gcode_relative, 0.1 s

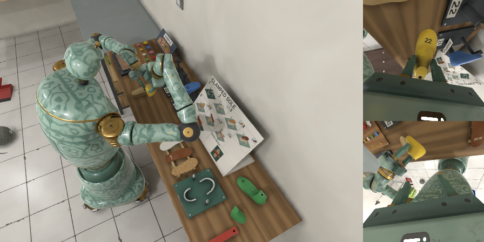R 381 -119 286, -13 51 -85, -34 -83 -45, 69. L 440 -9 134, 7 -65 -76, 83 -39 40, 37. Base. Camera 7 -794 1059, 37 43 -82, 75 -66 0

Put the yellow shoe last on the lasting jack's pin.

T1 G91 G1 X5.6 Y15.0 Z-0.5 A4.2 B2.0 C-2.2 S68.7
T2 G91 G1 X1.5 Y10.9 Z8.5 A-6.0 B-1.1 C-0.8 S0.0
